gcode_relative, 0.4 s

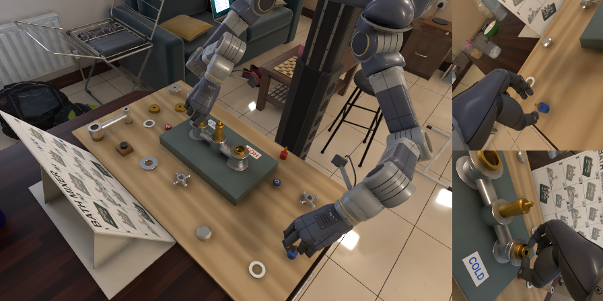R 472 -91 118, 5 -40 -92, 89 43 -14, 9, tips 17 30 107, 18 63 108, 6 44 65, -10 42 58, -22 41 53. L 567 367 93, 2 -1 -100, -87 50 -2, 32, tips 15 -23 125, 24 -70 125, 6 -70 125, -10 -40 66, -22 -39 60. Base. Camera 938 414 713, -53 -43 -73, -68 72 7

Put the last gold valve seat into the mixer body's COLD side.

T1 G91 G1 X0.2 Y0.2 Z-0.5 A0.0 B0.0 C0.0 S15.6
T1 M100 (thumb) -0.6 -7.8 1.3
T1 M100 (index) -0.6 7.5 0.7
T1 M100 (middle) 0.0 0.0 0.9
T1 M100 (little) -0.3 -1.0 0.8
T2 G91 G1 X0.0 Y0.0 Z0.0 A0.0 B0.0 C0.0 S31.9
